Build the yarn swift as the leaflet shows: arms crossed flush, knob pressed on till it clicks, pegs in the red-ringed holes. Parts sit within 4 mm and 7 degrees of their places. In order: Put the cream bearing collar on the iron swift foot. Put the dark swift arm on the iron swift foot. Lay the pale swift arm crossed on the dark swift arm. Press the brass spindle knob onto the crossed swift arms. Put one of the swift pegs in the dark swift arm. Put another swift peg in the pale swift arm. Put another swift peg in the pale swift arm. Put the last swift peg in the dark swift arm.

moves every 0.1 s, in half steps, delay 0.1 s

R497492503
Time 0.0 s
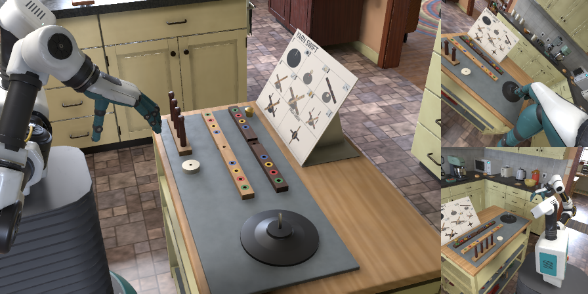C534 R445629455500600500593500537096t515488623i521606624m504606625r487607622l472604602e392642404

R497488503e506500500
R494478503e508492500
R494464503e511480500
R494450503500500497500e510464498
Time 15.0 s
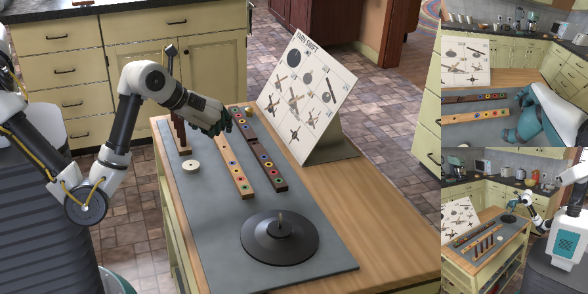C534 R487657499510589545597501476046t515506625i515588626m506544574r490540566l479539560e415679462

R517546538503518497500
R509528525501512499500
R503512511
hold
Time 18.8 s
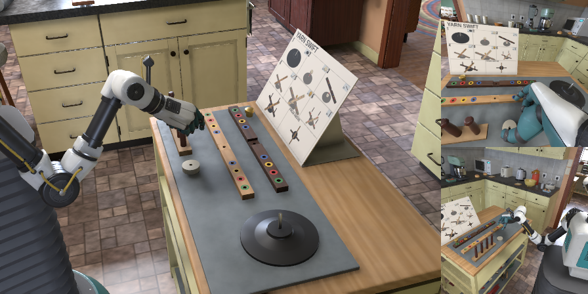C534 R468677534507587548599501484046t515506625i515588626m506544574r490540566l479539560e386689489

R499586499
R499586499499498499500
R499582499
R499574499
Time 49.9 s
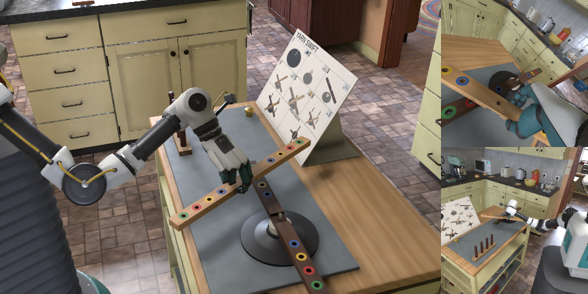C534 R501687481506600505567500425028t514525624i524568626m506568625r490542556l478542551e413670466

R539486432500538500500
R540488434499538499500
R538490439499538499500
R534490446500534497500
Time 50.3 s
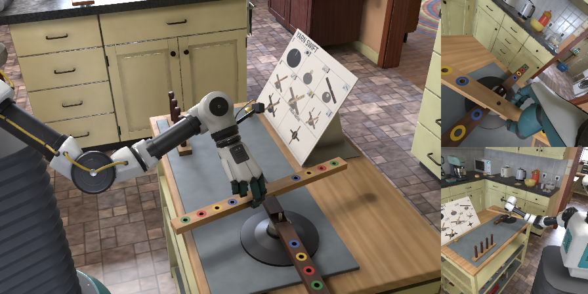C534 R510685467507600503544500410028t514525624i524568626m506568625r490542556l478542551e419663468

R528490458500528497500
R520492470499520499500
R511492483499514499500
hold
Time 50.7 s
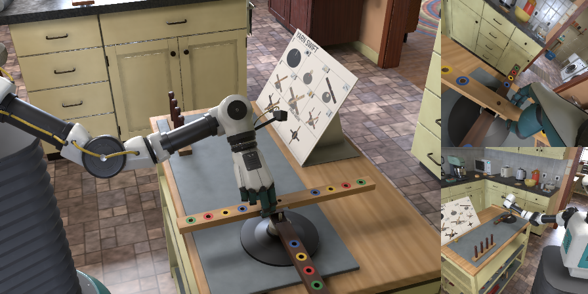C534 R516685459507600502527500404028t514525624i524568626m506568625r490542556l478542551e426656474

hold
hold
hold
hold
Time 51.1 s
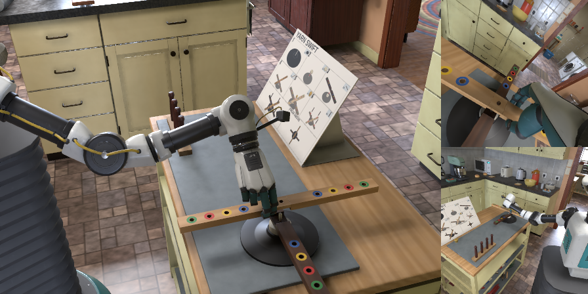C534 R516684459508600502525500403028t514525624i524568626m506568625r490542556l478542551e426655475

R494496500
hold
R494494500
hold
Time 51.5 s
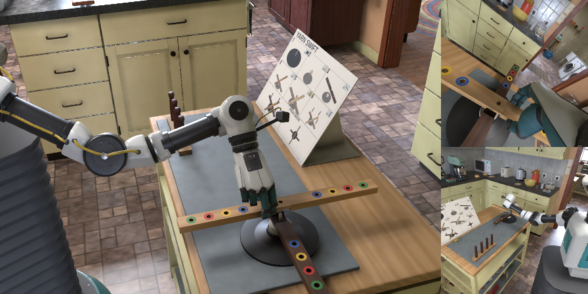C534 R516685459508600502526499403028t514525624i524568626m506568625r490542556l478542551e426656475

hold
hold
Rt504532488r500501499l501498502
hold
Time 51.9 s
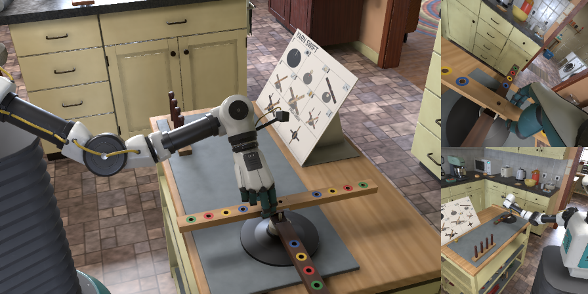C534 R516684459508600502526499403028t514525624i524568626m506568625r490542556l478542551e426656475

hold
Rl502498502
hold
hold
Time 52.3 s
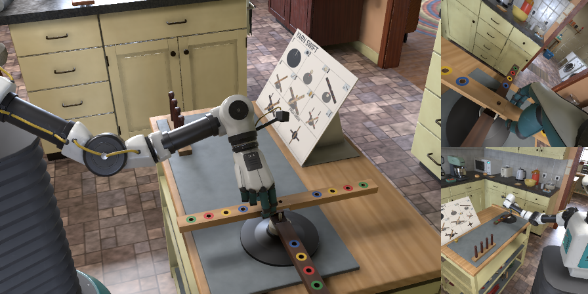C534 R516684459508600502526500403028t515525624i524568626m506568625r490543556l479539554e426656475

hold
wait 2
R497508500
R496522499
R496528499501502499500
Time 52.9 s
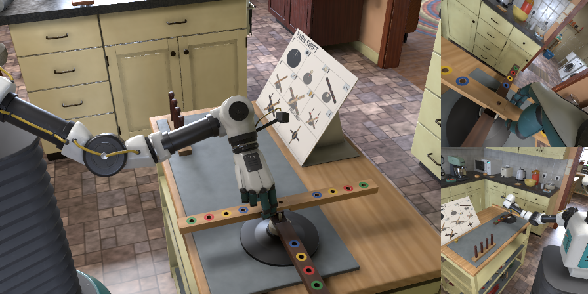C534 R516686459508600502526500403028t515525624i524568626m506568625r490543556l480538554e426656475

R496524499
R496522502
R496524502
R496522502
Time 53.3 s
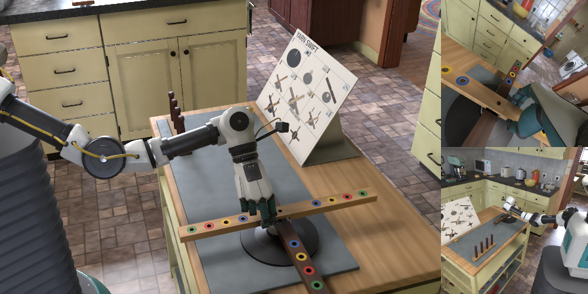C534 R516692459508600502525500403028t515525624i524568626m506568625r490543556l480538554e425658475

R497520500
R497510500
hold
hold
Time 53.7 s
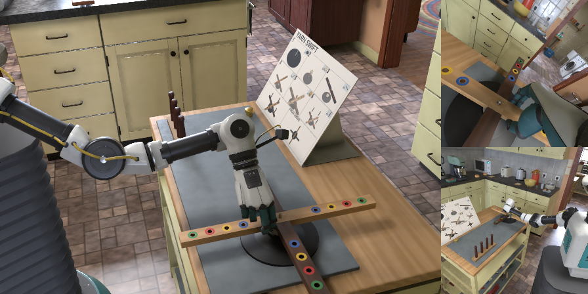C534 R516696459508600502525500403028t515525624i524568626m506568625r490543556l480538554e424659476

hold
R496494499500500500500t502517496i499491498m500492498l499500500
Rt501500500i500499500m500499500l500500501
Rt500498500i500502500m500502500l501500500
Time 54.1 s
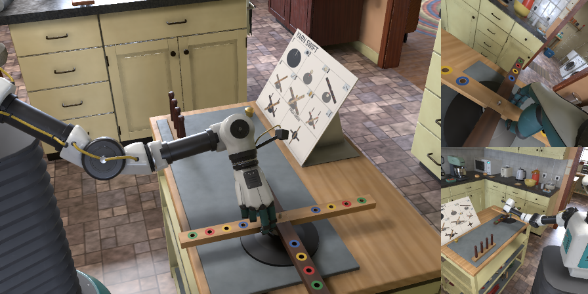C534 R516696458508600502525500403029t515524624i524568626m506568625r490543556l479538554e424659476

Rt500496500i500504500m500504500l501500500
Rt500492499i500510499m500511499r500499502l500500501
Rm500510500r500497503l500500503
Rt500495500i500505500m500505500r500498506
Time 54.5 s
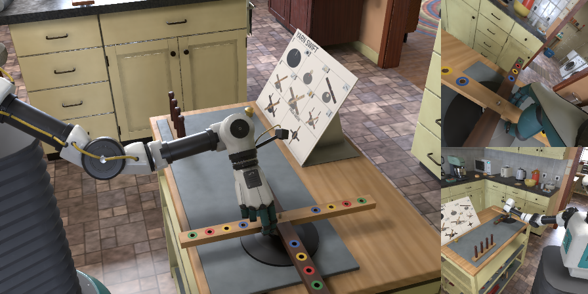C534 R516696458508600502525500403042t515518624i524575626m506575625r490542557l479538555e424659476

Rt500499500i500501500r500499504
R496490502t500501500l500500501
R496476502r500500502l500501501
R495460506499500501500r500500502
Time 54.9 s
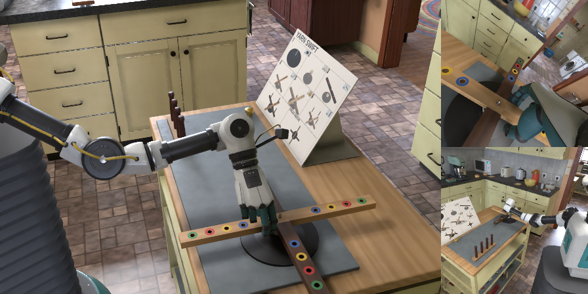C534 R516695459508600502525500403047t515515624i524577625m506578625r490541561l479538557e424659476

R491450516500502503500r500500502l501501501
R484450537499504504500r500500502l500500501
R474458566499508507500r500500502l500500501
R472474586497510509500r500500502
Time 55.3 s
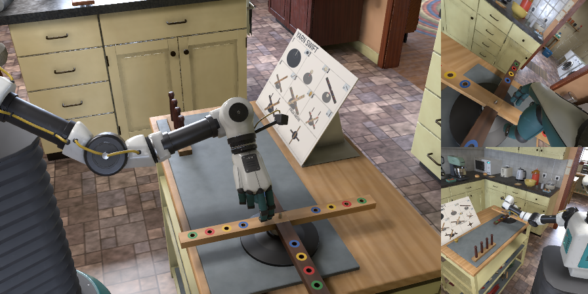C534 R514687463506600501523500403047t515516624i524577625m506578625r490540564l479539559e426657478

R473492590497510509500r500500502
R479502576499508507500
R484504556499506504500
R488502533
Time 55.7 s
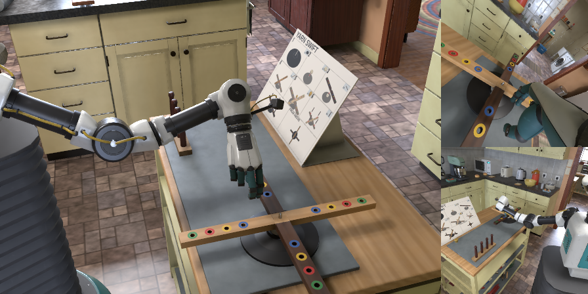C534 R510686480501600500517500401047t515516624i524577625m506578625r490540566l478539559e427656491

R493500516
hold
hold
hold
B501500503
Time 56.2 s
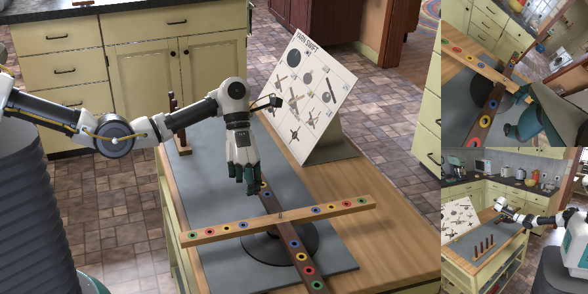C534 R509686483500600499516499401047t515516624i524577625m506578625r490540566l478539559e426656494

B506501513
B512502528
B518504542
B524505554
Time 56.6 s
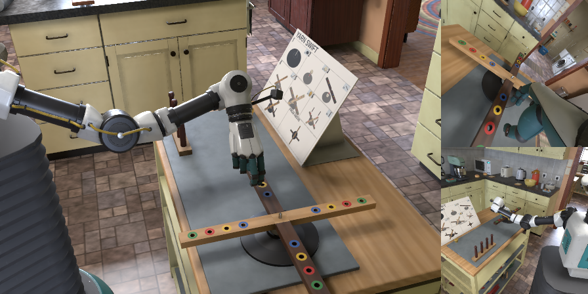C534 R512686496501600500521500402047t515516624i524577625m506578625r490540566l478539559e429656501

B528506562
B530507569
R497496500 B531508572
B531507572
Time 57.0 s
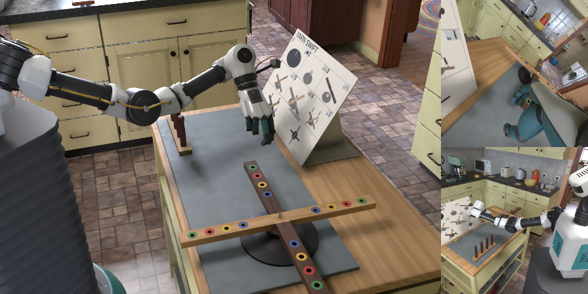C534 R521687545500600500540500408047t515516624i524577625m506578625r490540566l478539559e437656530

B529507569
B527506563
B524505554
B519504543
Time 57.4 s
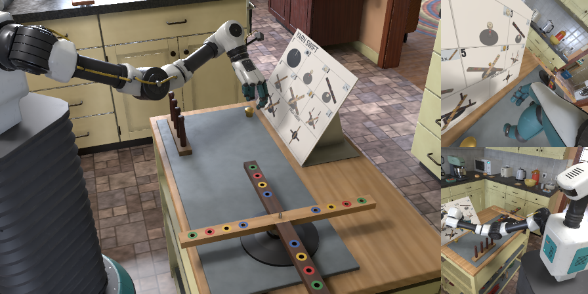C534 R518686594500600499558499418047t515516624i524577625m506578625r490540566l478539559e439656565

R498496496501500501500 B512503530
B506501515
hold
R497496494
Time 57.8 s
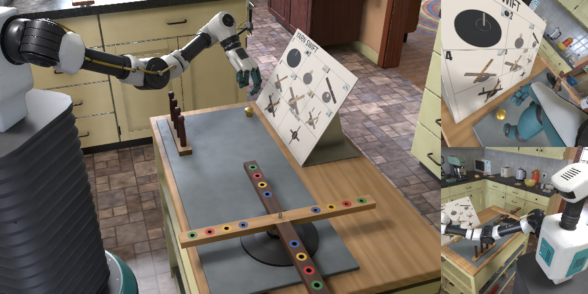C534 R514686613500600500564500423047t515516624i524577625m506578625r490540566l478539559e438656580

hold
hold
R496496502
Rt500499501i500502501m500498500
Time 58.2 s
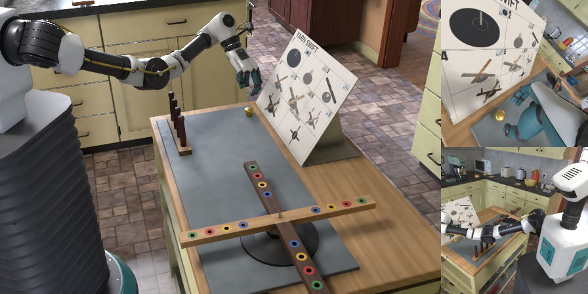C534 R515686612500600500564500423047t515516624i524577625m506578625r490540566l478539559e438656581

R498496496t500493502i498509502m499488495
Rt500483501i495519501m499472477
Rt500477499i493523498m500469458
Rt501479497i494518496m501479460
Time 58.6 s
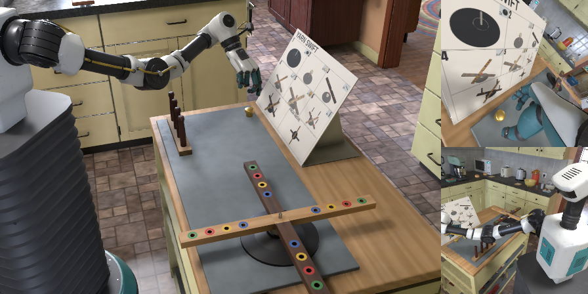C534 R515686612500600500564500423054t515505626i521592627m505557611r490540566l478539559e438656580

Rt500487498i496510497m501493473
Rm501498491
Rm500500495
Rt500502501i499499501
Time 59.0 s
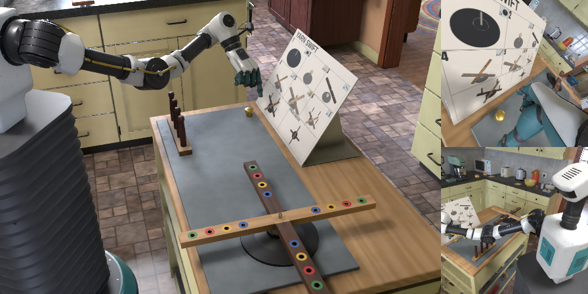C534 R515686612500600500564500423071t515488623i516606624m506543577r490540566l478539559e438656580

R497502497t500517502i499488502
R497514497t500516501
R498532496t500512500i500485501
R501548493500502500500i500488500
R501556493i500489500
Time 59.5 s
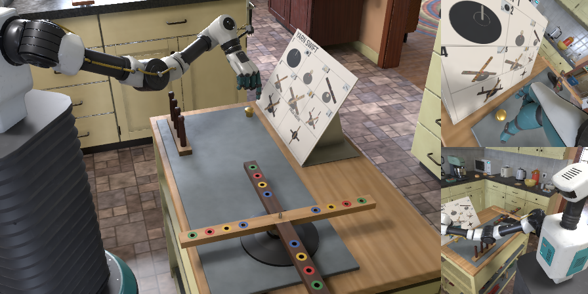C534 R515690612500600500564500423051t515503626i515593626m506543575r490540566l478539559e437657580

R501560493t500501498i500489500
R500552494t500510500i500495500
R498538496t500512500i500496500
R497520497t500505500i500495499m500500499
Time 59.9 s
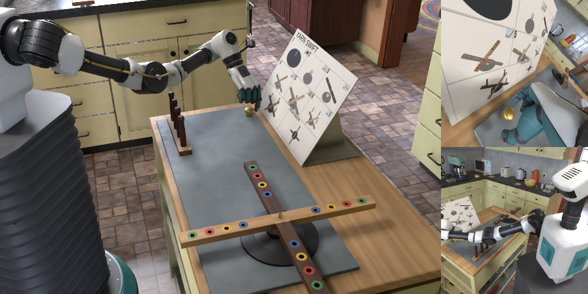C534 R516702611499600500563500422040t515506624i515580626m506543575r490540566l478539559e436659579

Rt501513498i502483497m501500497r500500498l501501498
Rt500501500i500496500m501500500r500499500l501500500
Rt501515498i501489498m500500499r500500498l500501499
Rt500497501i499510502m500500502r500500501l500500501
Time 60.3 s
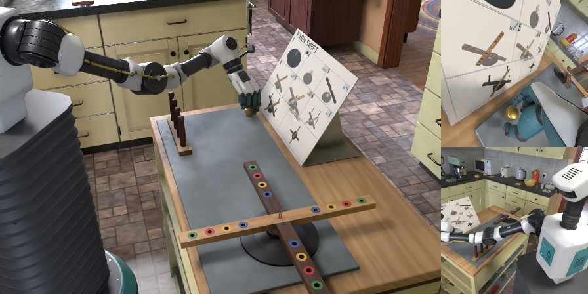C534 R516705611500600500563500422022t515519624i516569624m507543573r490540565l479539558e436659580

Rt500503501i500498501l500500501
Rt499501501i499504501
Rt500505500
Rt500506500
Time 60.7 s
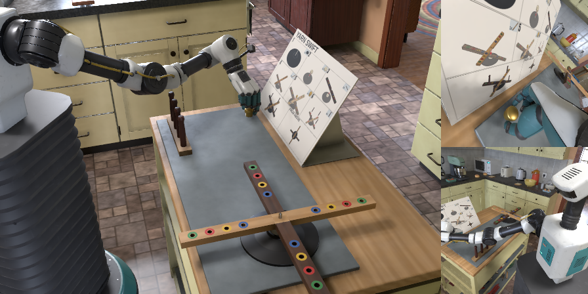C534 R516705611500600500563500422021t515521625i515571626m507543574r490540566l479539559e436659580

Rt500506500i500501500
Rt500505500
Rt500506500
Rt500505500
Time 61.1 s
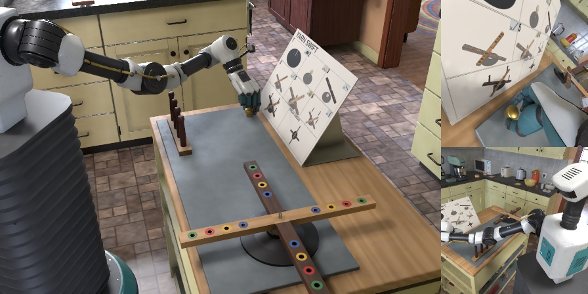C534 R516705611500600500563500422015t515528625i515572625m507543574r490540566l479539559e436659580

Rt500507498i501492499m500500499
Rt502519493i503478495m500500497r500500498l500500498
Rt503531486i505466488r500500497l501500497
Rt504534484i505465486m500500497
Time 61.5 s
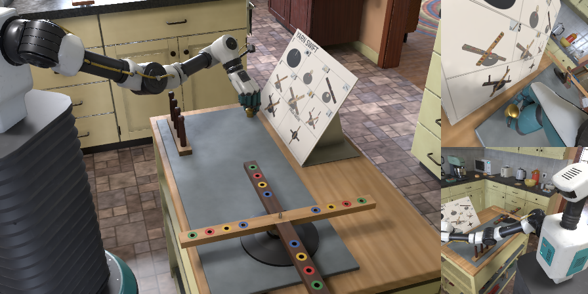C534 R516705611500600500563500422011t515531624i515571625m507543573r490540566l479539559e436659580

R496492499t504534484i503465485m500500497r500500497l501501497
R497476497t507533485m500500497r500500497
R500454494499496499500t509529488i502469488m500500497l500500498
R508430480499486499500t508522492i502477493m500500497r500500497l500500498
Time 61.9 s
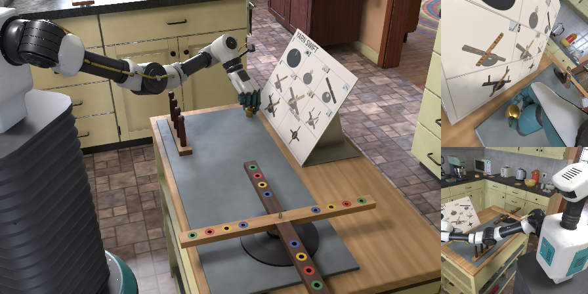C534 R515704611500600500563500422010t512532624i516570625m507543569r490540562l479540555e436659579

R516416465500476500500t505517494i502482495m500500497l500500498
R525418452500470500500t502521492i504479494m500500497r500501497l500501498
R528434450500468500500t500525490i504475492m500500497l500501498
R524456457500472500500t501528488i505472490r500501498
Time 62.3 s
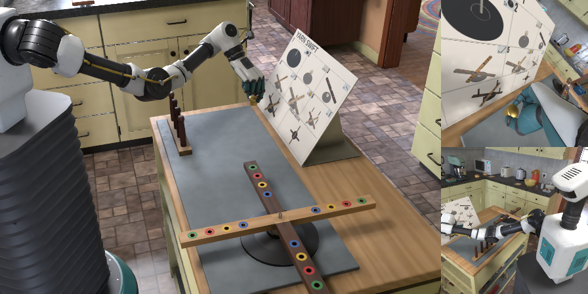C534 R519690605500600500573500432011t518531624i514570625m507543566r490540559l479540553e440661571

R517472470500480500500t501531486i505469488m500501498l500501499
R508484486500490500500t502534484i506466486r499501499l500501499
Rm500501499
Rr499501499
